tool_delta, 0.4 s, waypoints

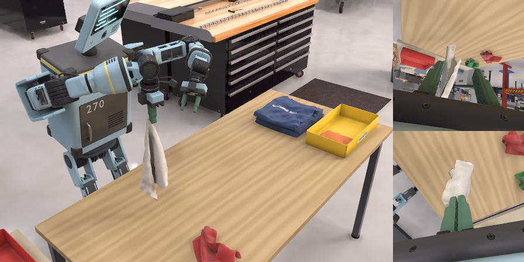R -177 717 1303, -1 100 0, 54 0 -84, 2. L -54 839 1618, -26 68 -69, 94 1 -35, 50. Base. Camera 1138, -1 51 86, 100 2 0

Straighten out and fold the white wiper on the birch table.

R500500500500500500498 L500500500500500500499 B500500500
